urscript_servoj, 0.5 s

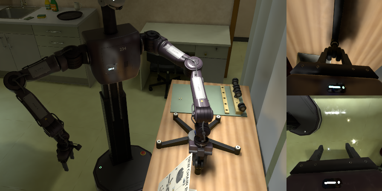R joints 68 79 -119 108 -41 -18 -128, 285 -382 2, 0 0 -100, 86 -50 0, 75. L joints 77 27 -100 50 -61 2 84, 632 234 84, 14 -8 -99, 50 86 0, 41. Torso joints 829. Base. Camera 1351 -314 1127, -77 28 -58, 37 93 -4
servoj([1.1788, 1.3798, -2.0738, 1.8860, -0.7223, -0.3163, -2.2286]) # right
rq_move(81) # right
servoj([1.3385, 0.4767, -1.7506, 0.8773, -1.0593, 0.0372, 1.4728]) # left
rq_move(160) # left
set_torso([0.829])
set_base([0.000, 0.000, 0.0000])

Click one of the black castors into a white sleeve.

servoj([1.1829, 1.3686, -2.0695, 1.8785, -0.7356, -0.3116, -2.2193]) # right
servoj([1.3241, 0.4392, -1.8088, 0.8172, -1.0085, 0.0819, 1.4747]) # left
rq_move(183) # left
set_torso([0.828])
set_base([0.000, 0.000, -0.0003])
